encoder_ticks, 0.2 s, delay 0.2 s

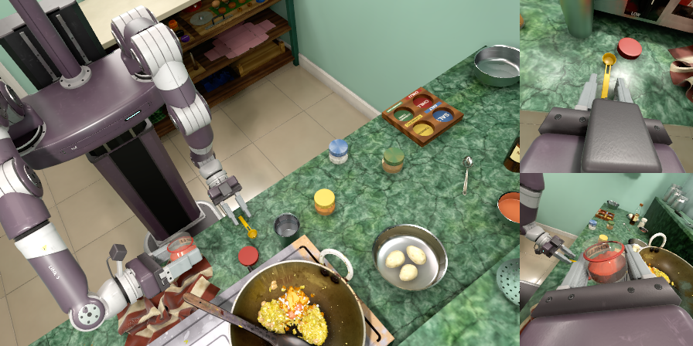R joints 2 61 42 32 -107 -85 -162, 538 5 286, -11 96 -26, 88 22 43, 63. L joints -1 78 67 61 0 -85 0, 384 180 18, 86 -2 -51, -2 -100 1, 34. Torso joints 906. Base. Camera 1008 33 1050, -56 22 -80, 55 82 -16
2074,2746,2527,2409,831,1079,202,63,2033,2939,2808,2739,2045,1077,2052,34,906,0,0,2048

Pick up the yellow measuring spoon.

2075,2747,2526,2409,831,1079,203,55,2030,2941,2808,2738,2048,1077,2053,3,906,0,0,2048
